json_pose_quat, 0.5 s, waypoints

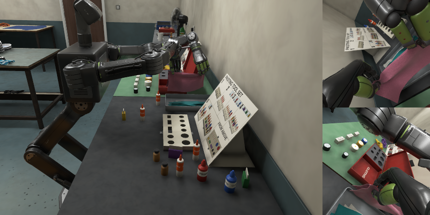R 473 239 193, 15 5 -99, -1 100 5, 0, tips 15 44 122, 21 59 125, 4 57 124, -12 54 122, -27 55 109. L 649 245 193, 34 6 -94, -2 100 5, 0, tips 16 -46 121, 21 -60 124, 4 -58 124, -12 -56 122, -28 -59 109. Base. Camera 372 -1128 620, 2 90 -44, 100 -1 2
{"right": {"position": [0.473, 0.239, 0.193], "rotation": [0.077, -0.003, 0.997, 0.026], "gripper": 0.000, "thumb": [0.015, 0.044, 0.122], "index": [0.021, 0.059, 0.125], "middle": [0.004, 0.057, 0.124], "ring": [-0.012, 0.054, 0.122], "little": [-0.027, 0.055, 0.109]}, "left": {"position": [0.649, 0.245, 0.193], "rotation": [0.170, -0.006, 0.985, 0.029], "gripper": 0.000, "thumb": [0.016, -0.046, 0.121], "index": [0.021, -0.060, 0.124], "middle": [0.004, -0.058, 0.124], "ring": [-0.012, -0.056, 0.122], "little": [-0.028, -0.059, 0.109]}, "base": [0.000, 0.000, 0.000]}

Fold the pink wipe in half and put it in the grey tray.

{"right": {"position": [0.483, 0.255, 0.166], "rotation": [0.079, -0.002, 0.996, 0.036], "thumb": [0.016, 0.050, 0.120], "index": [0.021, 0.053, 0.123], "middle": [0.004, 0.055, 0.123], "ring": [-0.013, 0.056, 0.122]}, "left": {"position": [0.659, 0.261, 0.165], "rotation": [0.177, -0.009, 0.984, 0.036], "gripper": 0.001, "thumb": [0.016, -0.048, 0.120], "index": [0.021, -0.057, 0.123], "middle": [0.004, -0.059, 0.124], "ring": [-0.012, -0.057, 0.122], "little": [-0.028, -0.060, 0.109]}}
